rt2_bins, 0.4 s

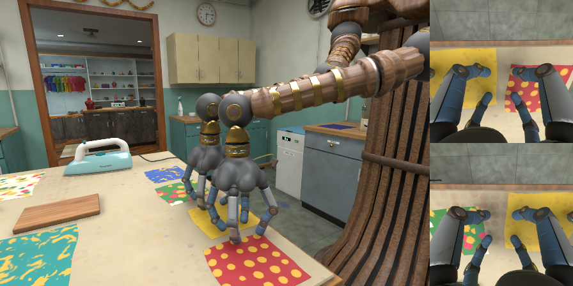R 843 -137 881, 0 -8 -100, 71 70 -5, 71, tips 0 -46 179, 45 0 179, 0 45 179, -45 0 179. L 845 42 880, 0 8 -100, -70 71 6, 71, tips 0 46 179, 45 0 178, 0 -45 178, -46 0 179. Camera 1134 460 1211, -46 -86 -23, -88 47 -2

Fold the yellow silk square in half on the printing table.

0 128 132 126 128 128 128 177 128 134 128 124 128 128 128 122 128 132 128 128 128 124 127 128 128 128 176 128 122 128 123 128 129 127 134 128 135 128 128
